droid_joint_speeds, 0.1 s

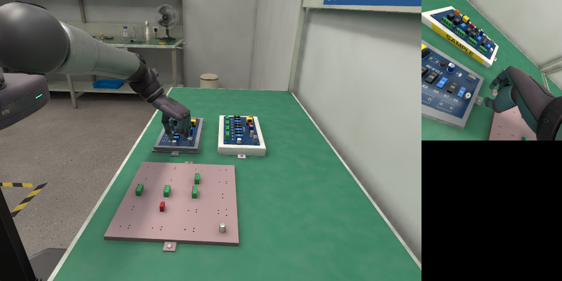R joints 31 85 73 115 48 -74 -83, 511 162 56, 1 -1 -100, 100 -3 1, 13, tips 15 27 124, 15 67 126, 6 43 70, -10 40 63, -21 38 57. Torso joints 734. Base. Camera 646 -589 422, -4 89 -45, 100 6 2

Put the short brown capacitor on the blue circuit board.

[0.60, -0.03, -0.05, -0.12, 0.02, 0.56, -0.55, 0.87, 0.000, 0.000, 0.000, 0.000, 0.000, 0.000, 0.001, -0.001, 0.016, 0.000, -0.002, 0.012, 0.000, 0.000, 0.000, 0.013, 0.000, 0.000, 0.00]
